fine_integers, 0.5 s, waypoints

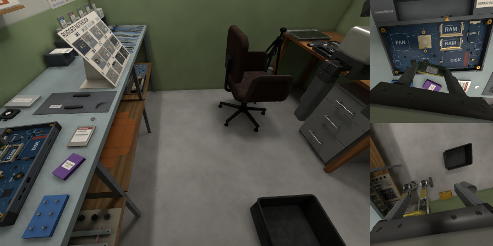R 305 -265 1140, 0 0 -100, 0 -100 0, 110. L 356 514 967, -1 0 -100, 99 -14 -1, 67. Base. Camera 120 -2 1314, 69 -2 -72, -3 -100 0
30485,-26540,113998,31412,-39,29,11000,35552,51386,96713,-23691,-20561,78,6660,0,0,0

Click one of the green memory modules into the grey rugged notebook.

30498,-26537,113992,31414,-39,23,11000,41383,56791,91472,-20440,-23736,-70,5671,4,-4,-3
